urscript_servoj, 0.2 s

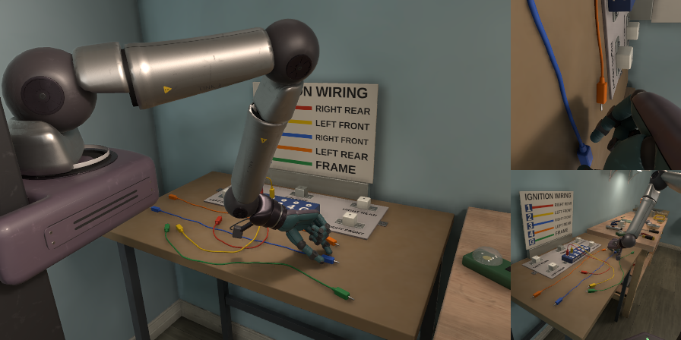R joints 48 85 27 104 21 -72 -87, 462 -272 18, -11 -73 -67, 99 -14 0, 16, tips 15 25 124, 15 68 126, 7 44 74, -10 40 66, -22 39 60. Torso joints 882. Base. Camera -294 -489 503, 84 43 -33, 44 -90 -5
servoj([0.8352, 1.4827, 0.4663, 1.8146, 0.3613, -1.2630, -1.5269])
rq_move(212)
set_thumb([0.015, 0.025, 0.124])
set_index([0.015, 0.068, 0.126])
set_middle([0.007, 0.044, 0.074])
set_ring([-0.010, 0.040, 0.066])
set_little([-0.022, 0.039, 0.060])
set_torso([0.882])
set_base([0.000, 0.000, 0.0000])

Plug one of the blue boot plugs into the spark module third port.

servoj([0.8379, 1.4914, 0.4572, 1.7991, 0.3524, -1.2512, -1.5233])
rq_move(228)
set_thumb([0.015, 0.029, 0.124])
set_index([0.015, 0.062, 0.126])
set_middle([0.006, 0.044, 0.075])
set_ring([-0.010, 0.041, 0.065])
set_little([-0.021, 0.039, 0.060])
